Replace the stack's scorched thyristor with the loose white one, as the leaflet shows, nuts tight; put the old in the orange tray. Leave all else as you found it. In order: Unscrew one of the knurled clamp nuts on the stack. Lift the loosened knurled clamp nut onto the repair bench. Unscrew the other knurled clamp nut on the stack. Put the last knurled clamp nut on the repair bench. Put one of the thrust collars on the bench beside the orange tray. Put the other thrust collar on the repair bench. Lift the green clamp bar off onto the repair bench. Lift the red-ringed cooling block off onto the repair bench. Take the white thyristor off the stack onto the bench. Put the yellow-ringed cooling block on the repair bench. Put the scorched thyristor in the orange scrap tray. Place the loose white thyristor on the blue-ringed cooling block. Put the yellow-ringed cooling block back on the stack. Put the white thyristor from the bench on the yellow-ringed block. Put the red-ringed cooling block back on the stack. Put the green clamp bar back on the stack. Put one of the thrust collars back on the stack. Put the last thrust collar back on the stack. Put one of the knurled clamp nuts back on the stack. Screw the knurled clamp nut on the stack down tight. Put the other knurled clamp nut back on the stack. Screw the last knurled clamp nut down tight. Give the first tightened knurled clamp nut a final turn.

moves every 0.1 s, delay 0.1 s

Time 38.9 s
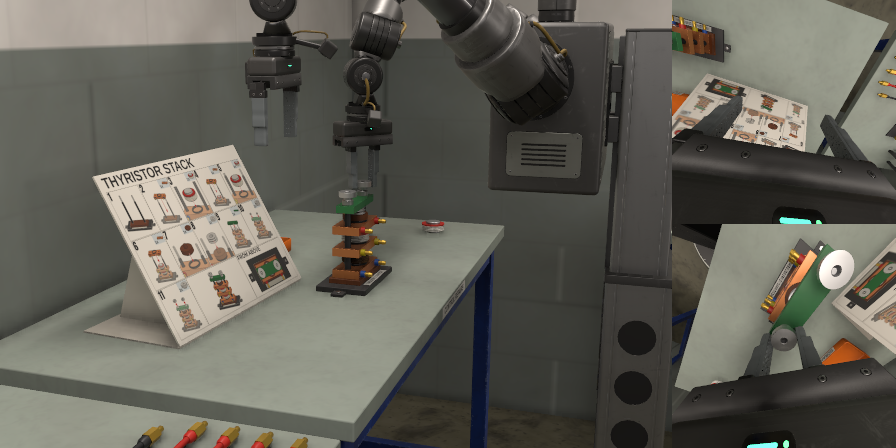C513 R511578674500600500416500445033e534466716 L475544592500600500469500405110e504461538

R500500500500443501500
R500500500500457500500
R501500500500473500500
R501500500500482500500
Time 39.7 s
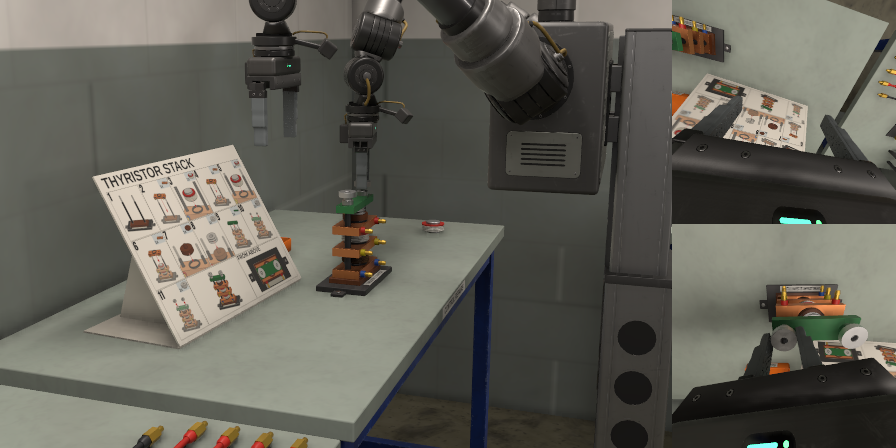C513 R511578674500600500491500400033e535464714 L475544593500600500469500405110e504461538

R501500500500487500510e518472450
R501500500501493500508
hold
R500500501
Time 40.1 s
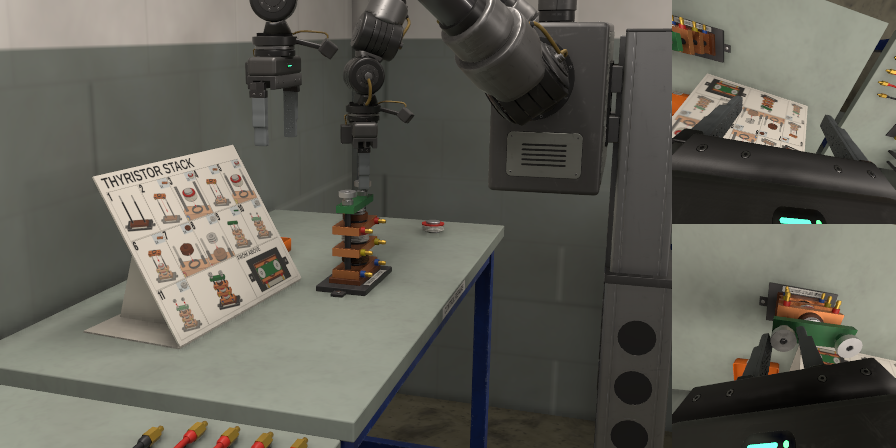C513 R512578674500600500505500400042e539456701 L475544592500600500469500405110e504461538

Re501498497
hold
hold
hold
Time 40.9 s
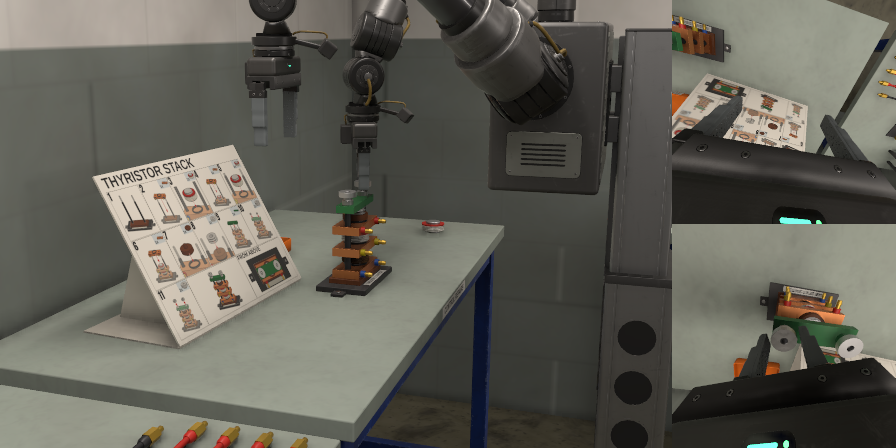C513 R511578674500600500505500400041e540456699 L475544593500600500469500405110e504461538

R500500500500544500500e486520541
R500500501499558500500e484526545
R500500502500558500500e489521530
R500500501500559500500
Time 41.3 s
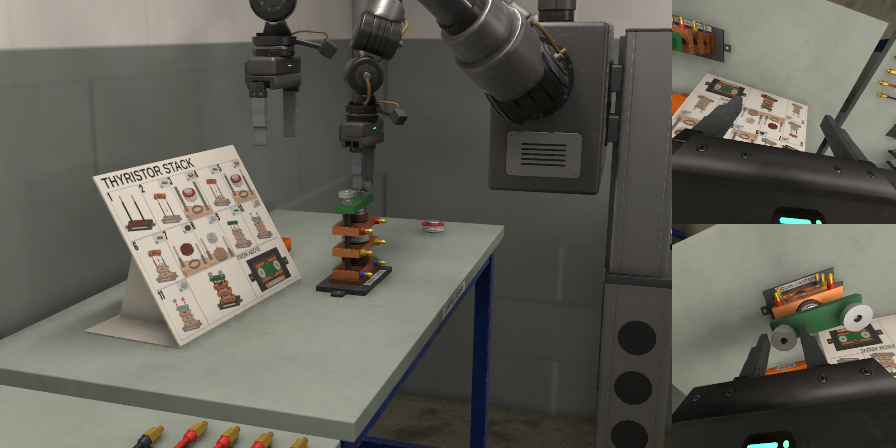C513 R511578674500600500451500413041e536462711 L475544593500600500469500405110e504461538

R501500499500559500500
R500499498500559500500
R500500499500559500500e497505504
R500500500500559500500
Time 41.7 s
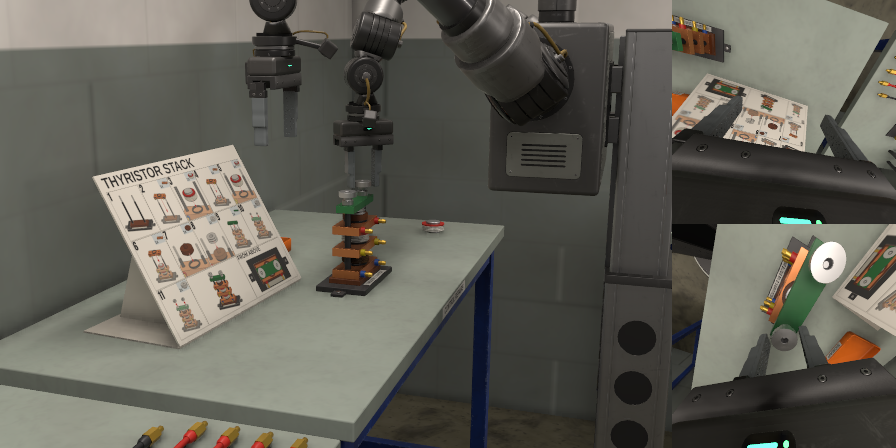C513 R511577674500600500403500475041e533467717 L475544592500600500469500405110e504461538

R500501501500558500500
R501500500500558500500e497506505
R500500500500555500500
R500500500500537500500
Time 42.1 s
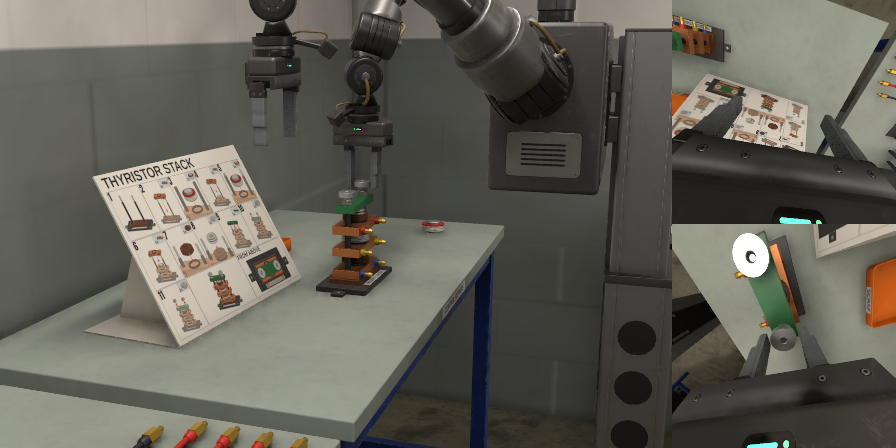C513 R511578674500600500414500551041e532469719 L475544593500600500469500405110e504461538

R500500500500516500500
hold
R500500500500500500483
hold
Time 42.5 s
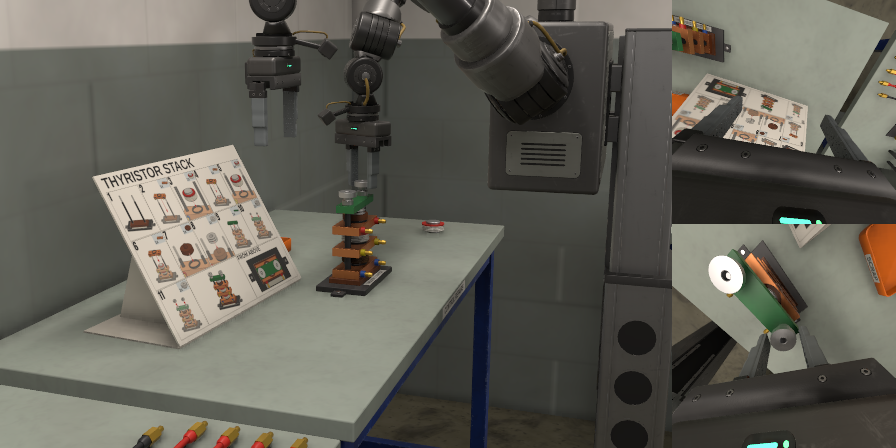C513 R511578674500600500429500570041e532470720 L475544593500600500469500405110e504461538

hold
hold
R500500501500496500500
R500500501500478500500
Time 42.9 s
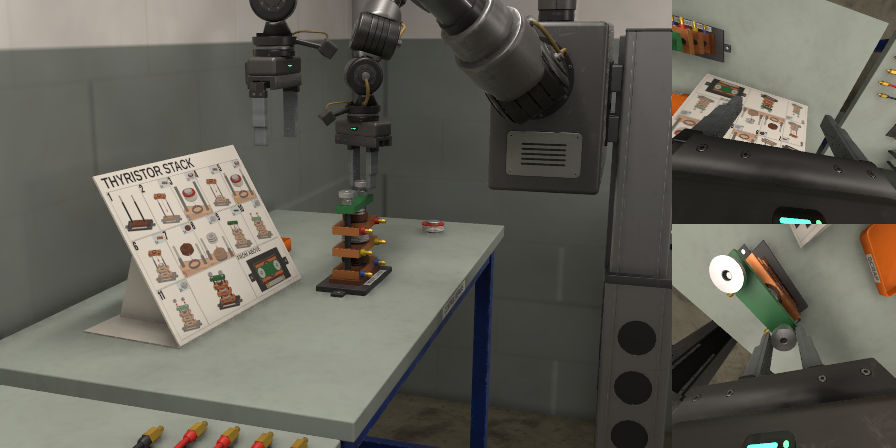C513 R511578674500600500428501570033e532470720 L475544592500600500469500405110e504461538

R500500501501457501500e503493493
R500500500500444501500
R500500500500441500500
R500500500500442500500e503493492
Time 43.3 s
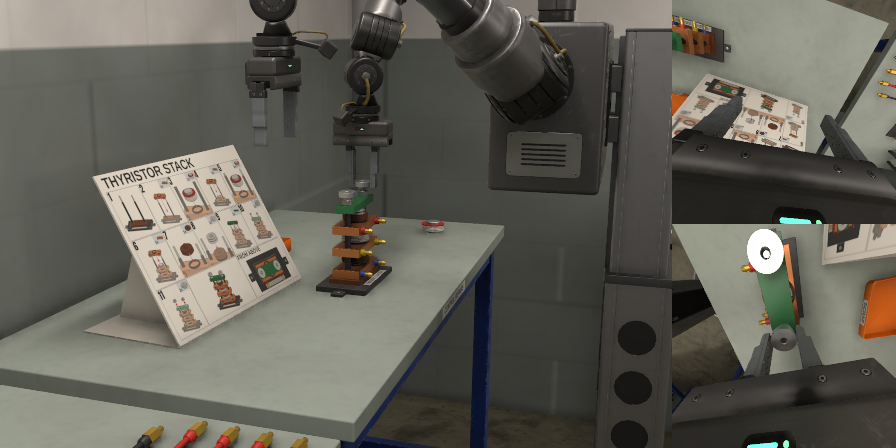C513 R511578674500600500402500520033e533468719 L475544592500600500469500405110e504461538

R500500500500441500500
R500500500500441500500
R500500500500442500500
R500500500500441500500e503493492
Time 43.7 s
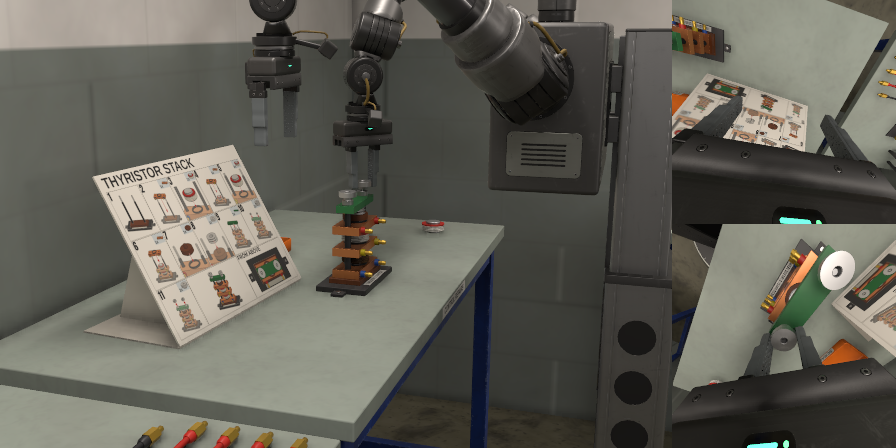C513 R511578674500600500417500444033e534466717 L475544592500600500469500405110e504461538

R500500501500444501500
R500500501500457501500
R500500500500473500500
R500500500500482500500
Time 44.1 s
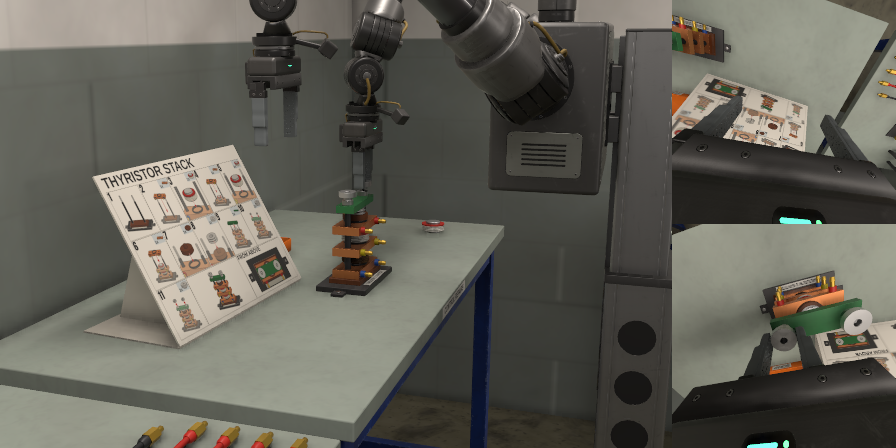C513 R511578674500600500470499405033e535464714 L475544592500600500469500405110e504461538

R500500500500485500500
R501500501500485500500
R501500500501485500500e502496495
R501501499500484500500e510481468
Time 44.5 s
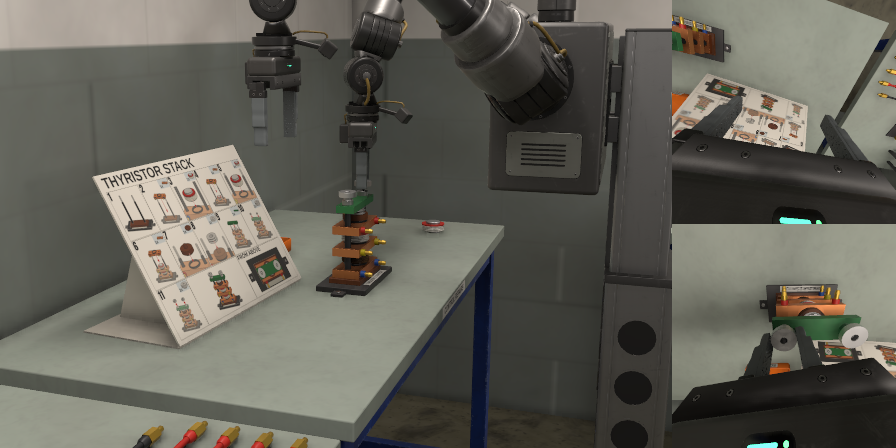C513 R511578674500600499491499400033e535464714 L475544593500600500469500405110e504461538

R501500500500487500500e518471448
R500498501
hold
R500498501
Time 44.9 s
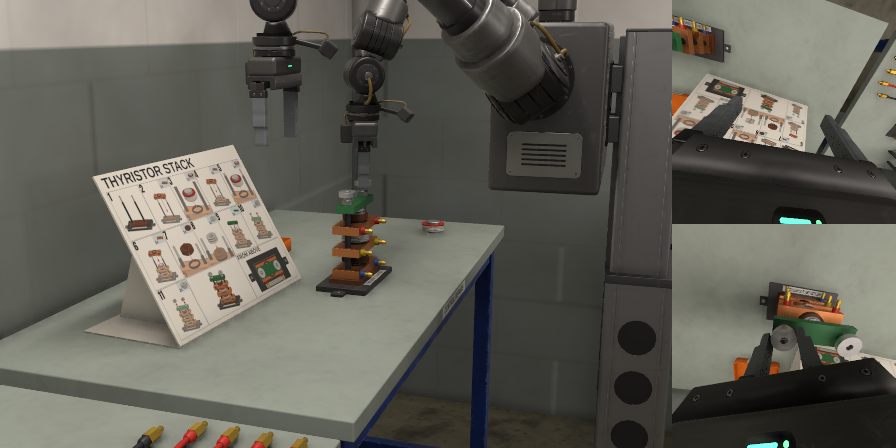C513 R511577674500600500505500400033e540456700 L475544592500600500469500405110e504461538

hold
hold
hold
R501491500e507493496
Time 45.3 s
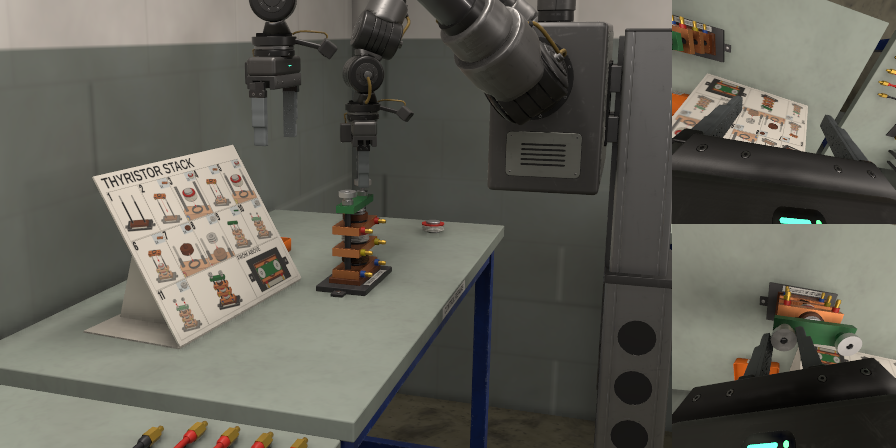C513 R511577674500600499505499400033e540456701 L475544593500600500469500405110e504461538

R501482501500501500500e512488500
R501475505500509500500e514487515
R503475510500519500500e510493533
R505483517500531500500e503504547
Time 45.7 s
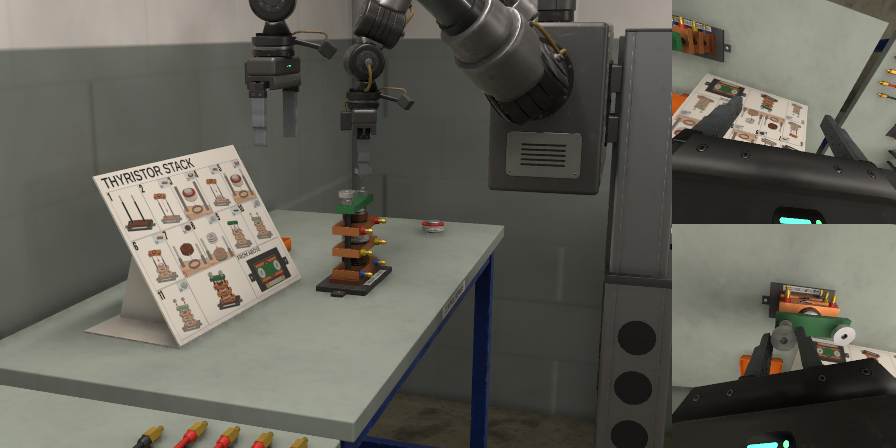C513 R512570675500600500497500400033e544452702 L475544592500600500469500405110e504461538

R505493522500540500500e497513552
R505499525500544499500e496516546
R506500525500545500500e499517543
R507500524500545500500e502514536
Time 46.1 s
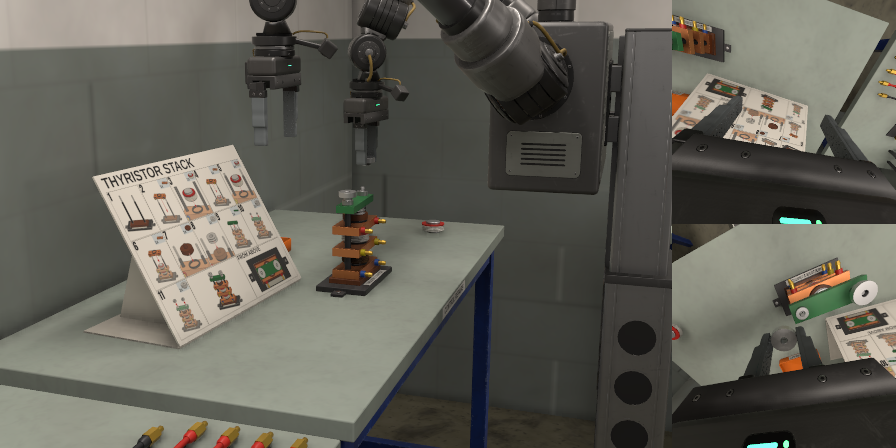C513 R514567684500600500447500416033e544455721 L475544593500600500469500405110e504461538

R507500523500544500500
R506499523500544500500
R506500523500544500500
R507500524500545500500e508510525
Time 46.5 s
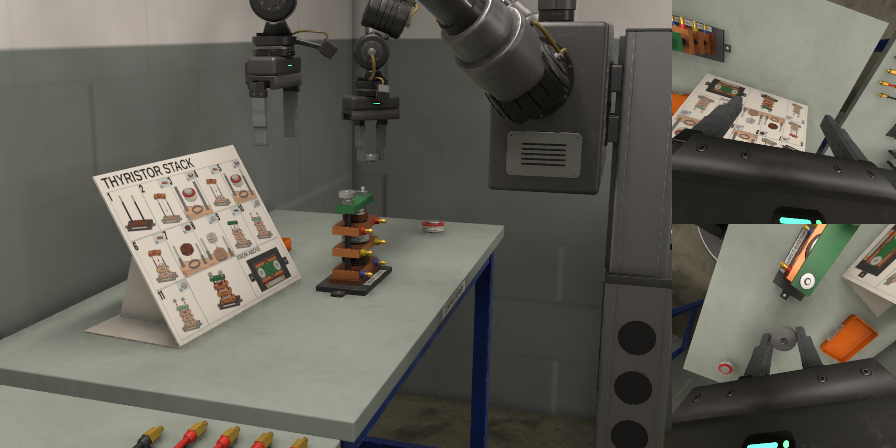C513 R516567693500600500408499461033e546459734 L475544593500600500469500405110e504461538

R506500524500546500500e509511528
R506500524500546500500
R506500524500545500500
R507500524500544499500
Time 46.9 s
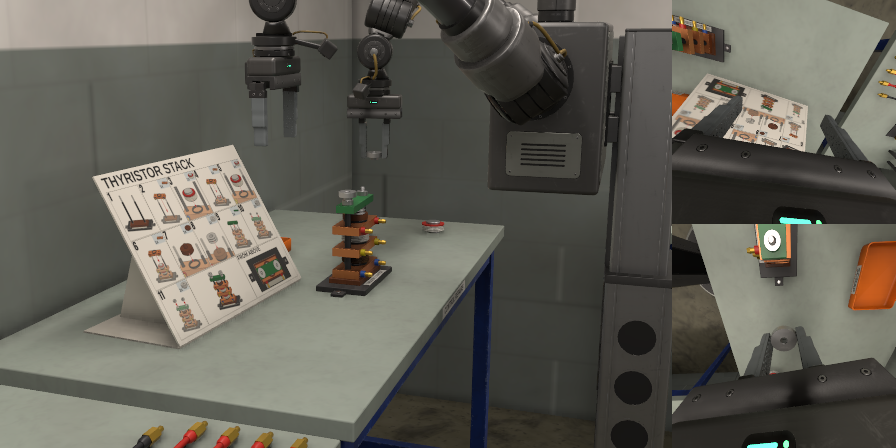C513 R518567703499600500402500522033e549463744 L475544593500600500469500405110e504461538

R507499524500545499500
R506500523501544500500e511511524
R506501524501545500500e512512524
R506504524500545500500e512511522
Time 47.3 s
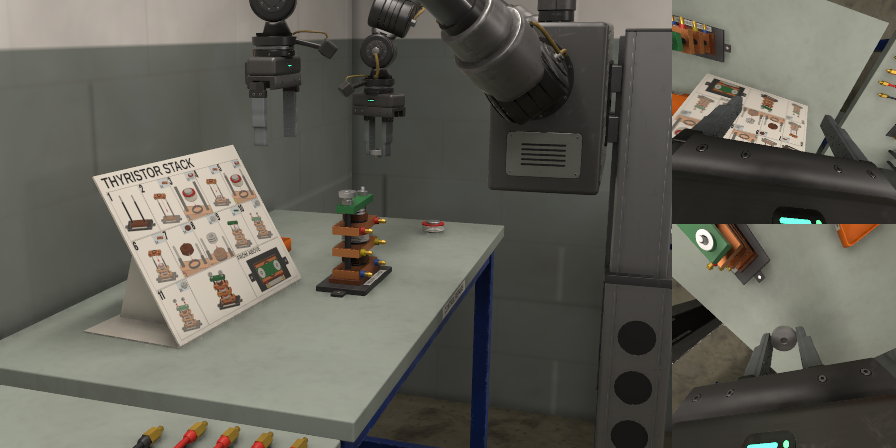C513 R521567712500600500433500574033e554465753 L475544592500600500469500405110e504461538

R506506524500545500500e513508519
R507509523500545500500e510518523
R507513524501545500500e509523524
R506517524500544500500e509523522
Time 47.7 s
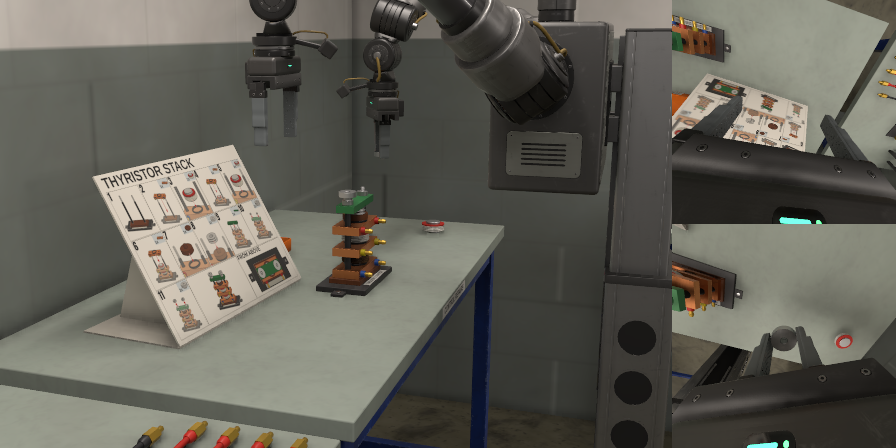C513 R523570721500600500488500599033e559471762 L475544592500600500469500405110e504461538

R506520524500545500500e509519518
R506522523500545500500e508527522
R506524523500545500500e508531522
R506525524500545500500
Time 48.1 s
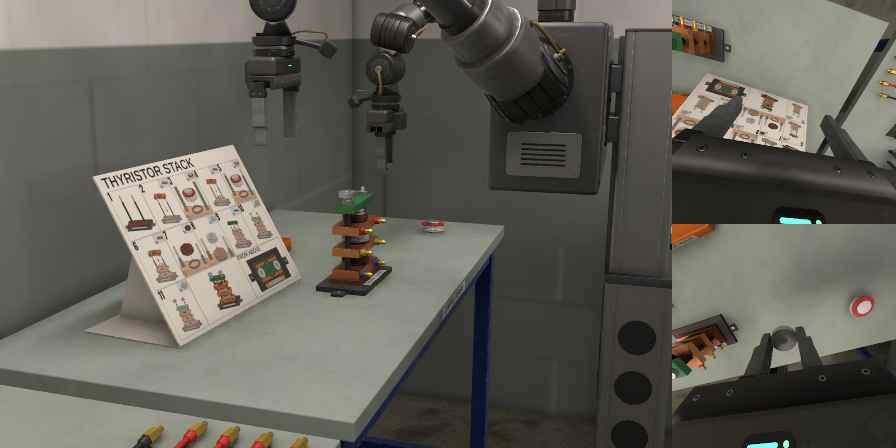C513 R525578731500600500547500588033e562480771 L475544593500600500469500405110e504461538

R506525525501545500500
R506525524501545500500
R507525523500545500500
R507525523500545500500e513519513
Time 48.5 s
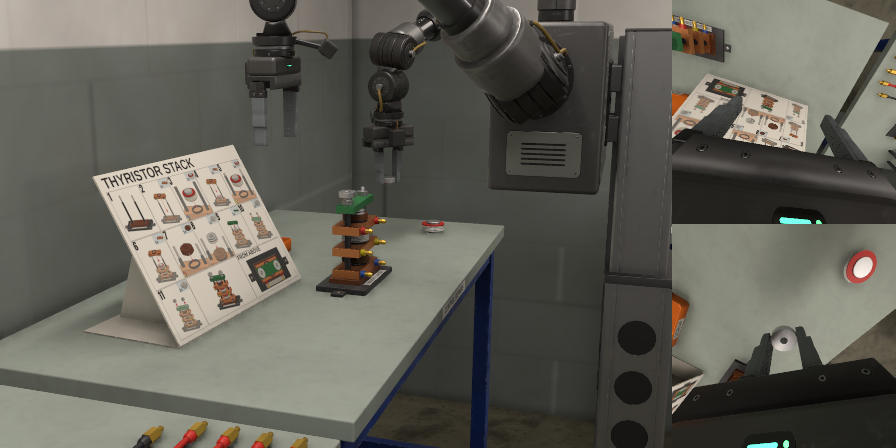C513 R528588740500600500589500545033e566491778 L475544593500600500469500405110e504461538

R506526524500545500500e514524514
R506532523500543500500e513532514
R505538521500540500500e510535512
R504547515501528500500e503540508
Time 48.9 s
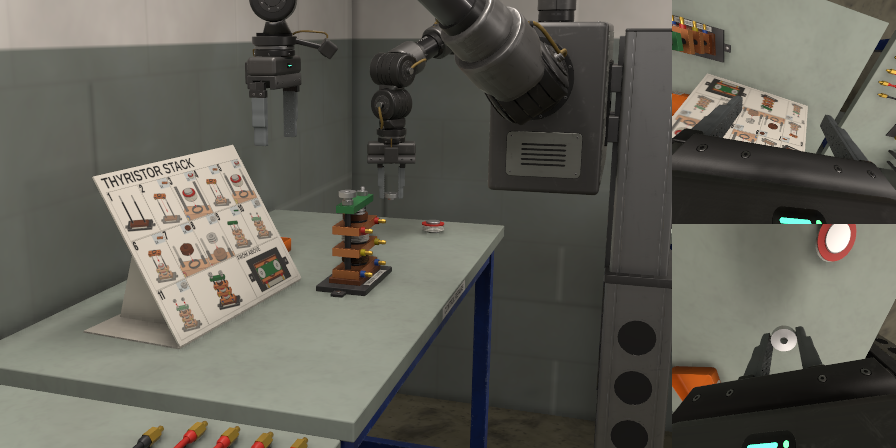C513 R530600749500600500599500487033e571501783 L475544593500600500469500405110e504461538

R502551508501515501500e498541504
R501545502501505501500
R500535500
R500521499
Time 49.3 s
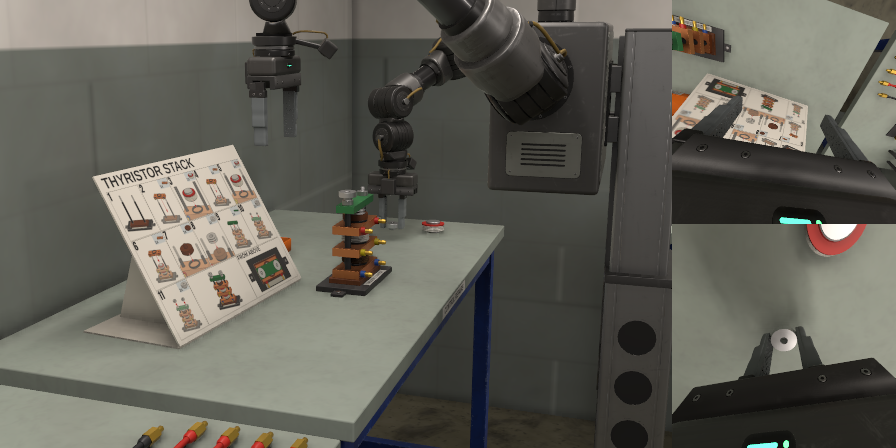C513 R531618753500600500594500466033e571516785 L475544593500600500469500405110e504461538

R500512499499500500515
R500505500
hold
hold
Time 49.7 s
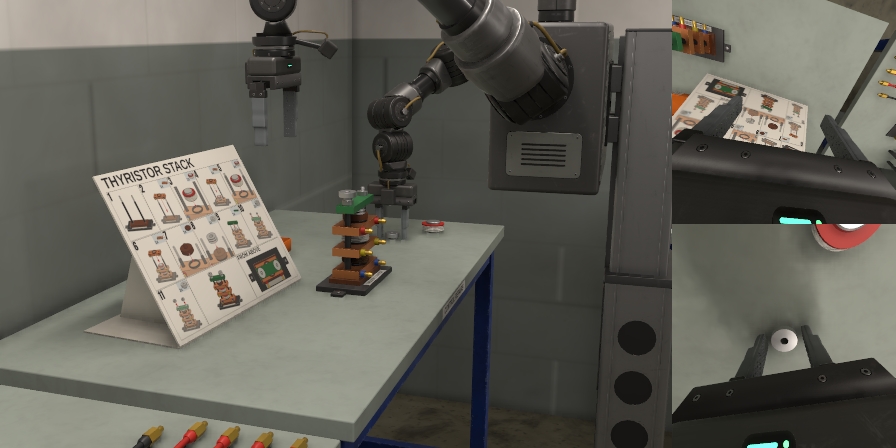C513 R531623752500600500594500466048e570520785 L475544593500600500469500405110e504461538

hold
hold
R500490500
R500479500
R500462499
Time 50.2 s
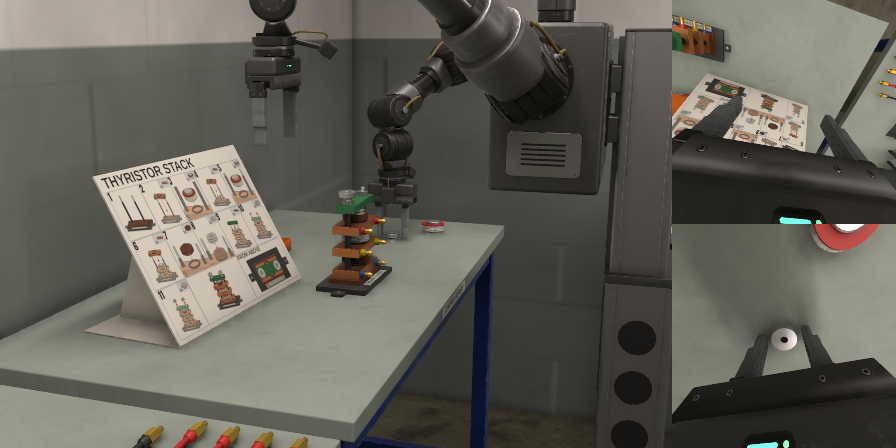C513 R531621752500600500594500466048e570519785 L475544593500600500469500405110e504461538

R500451496
R496445487500502500500e499465496
R493448476500504500500
R490453464501505500500
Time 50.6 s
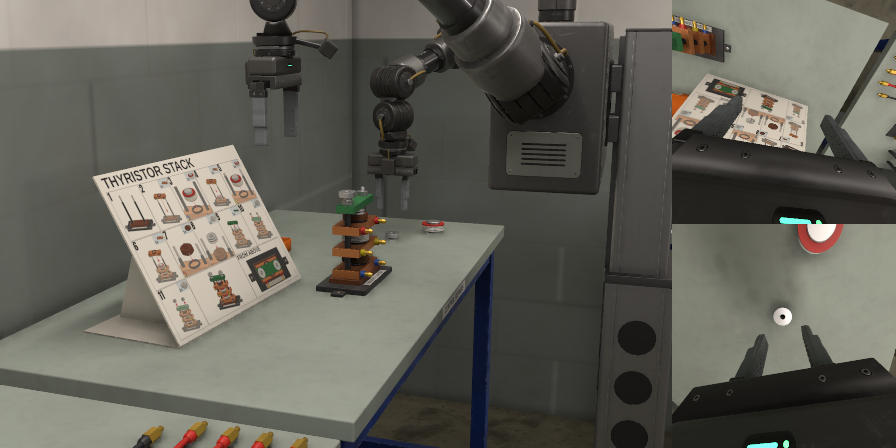C513 R530602749499600500594500465048e573510786 L475544593500600500469500405110e504461538

R488459456500507499500e471470479
R487463452500507499500e466462471
R486464452500508499500e468460469
R487463452500507500500e471463467
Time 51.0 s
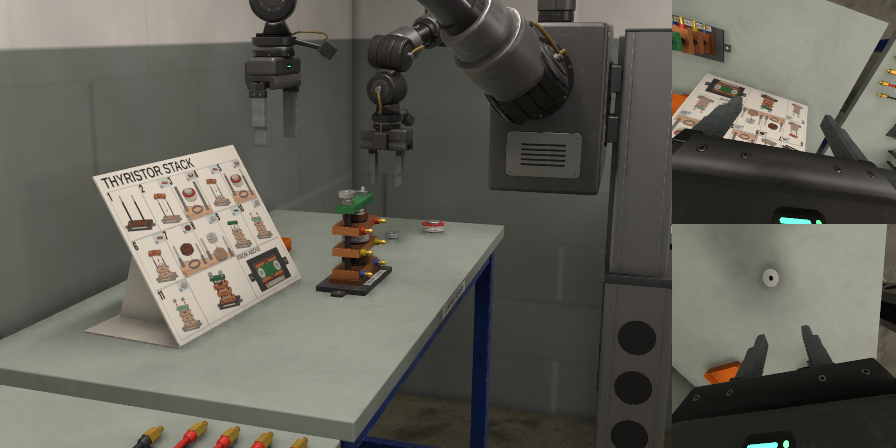C513 R525586733500600500590500457048e563496778 L475544593500600500469500405110e504461538

R487464452499508500500e474469467
R487466451499508500500
R486471449499508500500
R485478445500508500500
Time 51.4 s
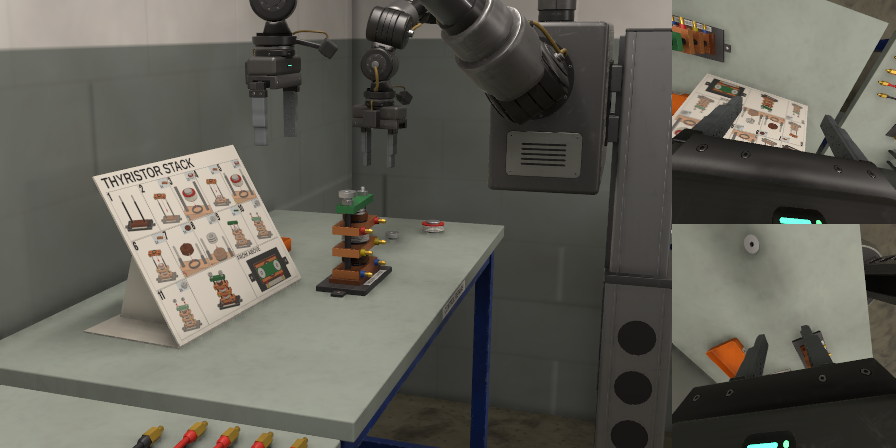C513 R521572714500600500585500447048e552483764 L475544593500600500469500405110e504461538

R484486442500509499500
R484493441500509499500e468490451
R484498442499509500500
R484499442499509501500
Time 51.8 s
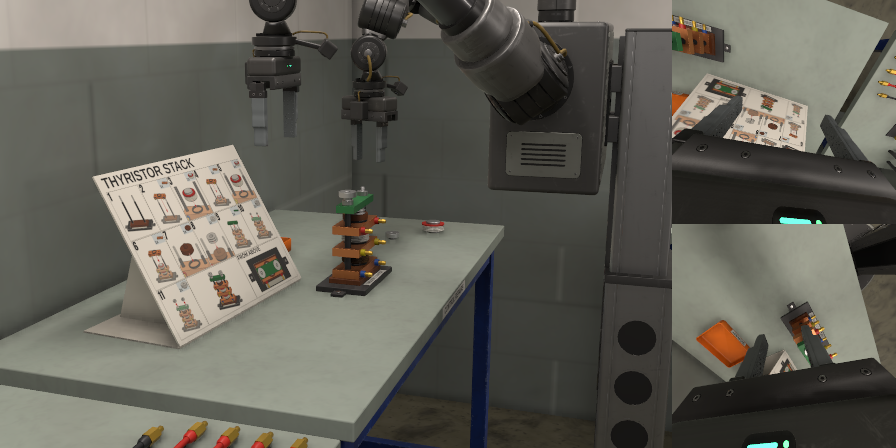C513 R514567691500600501578500437048e540477746 L475544592500600500469500405110e504461538

R484500441499509500500
R483500441500509500500
R484501442500509500500e481502445
R486504447500508501500
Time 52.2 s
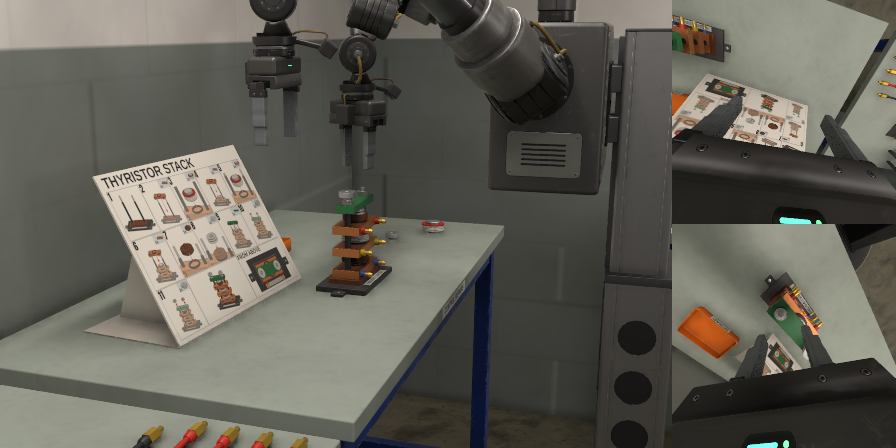C513 R508567668500600500569500428048e529478725 L475544593500600500469500405110e504461538

R488509455500507501500
R492517472499505501500
R496524488
R499524499
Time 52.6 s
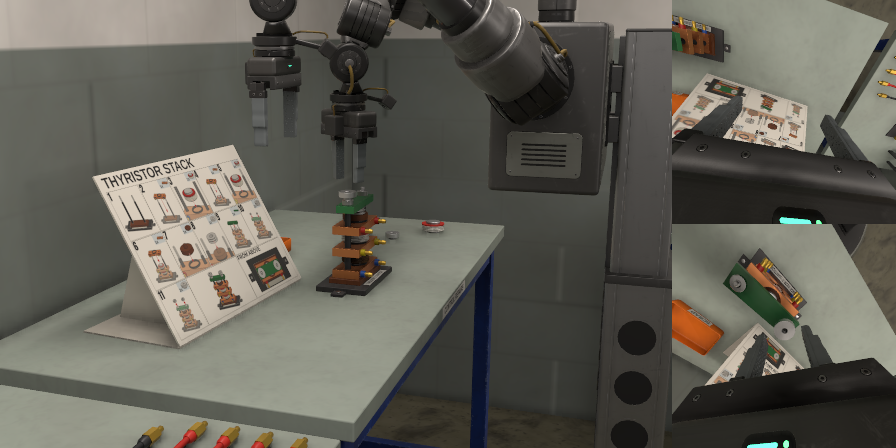C513 R504572652500600500563500422048e524481708 L475544592500600500469500405110e504461538

R500521501
R500511500
hold
hold
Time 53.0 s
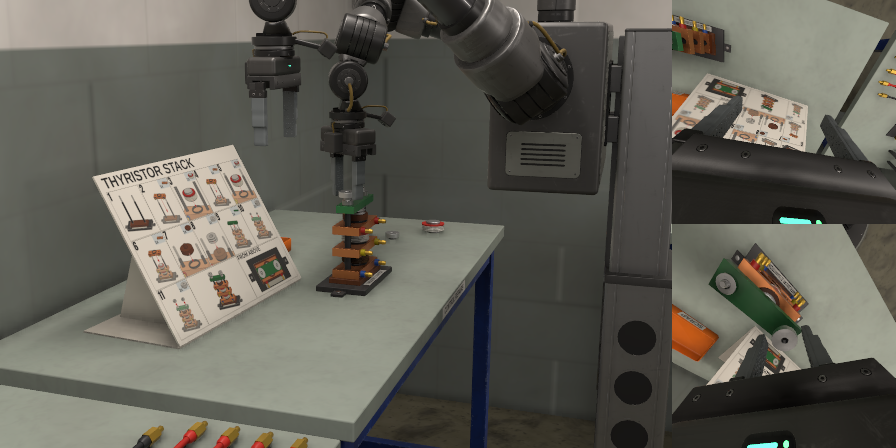C513 R504579653500600500563500422048e521487707 L475544593500600500469500405110e504461538

hold
hold
hold
R500500500500500500476
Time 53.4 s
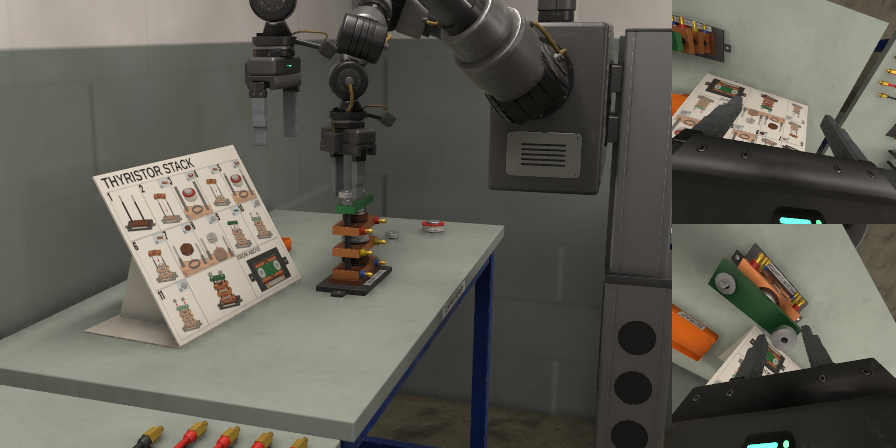C513 R504579653500600500563500422048e521487707 L475544593500600500469500405110e504461538

R500501500
hold
hold
hold
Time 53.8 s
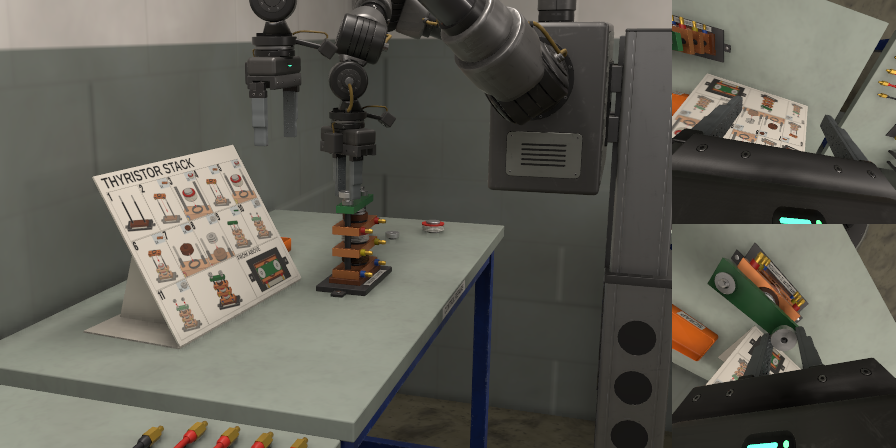C513 R504579652500600500563500422033e521487707 L475544592500600500469500405110e504461538

hold
R500500501501496500500
R500500501501478500500e502493497
R500500501500457500500
R500500501500443500500
R500500501500440500500e505488496
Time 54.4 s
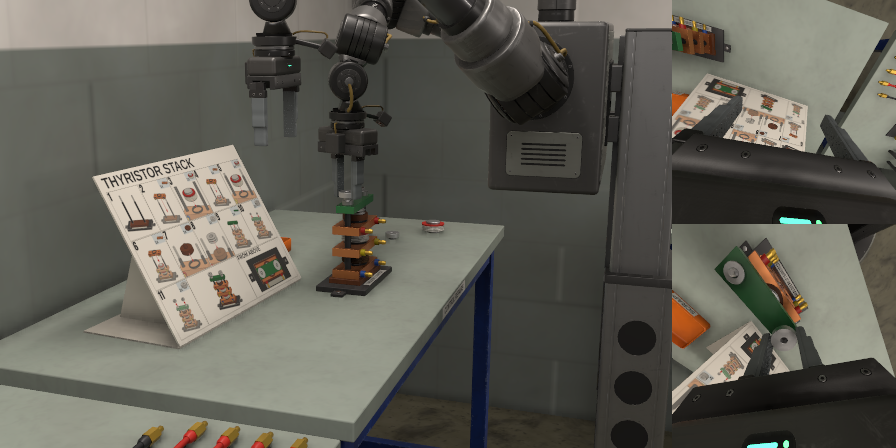C513 R504579652500600500581501441033e522485706 L475544592500600500469500405110e504461538

R500500501500439500500
R500500501500440500500
R500500501500441500500e506487492
R500500501500440500500
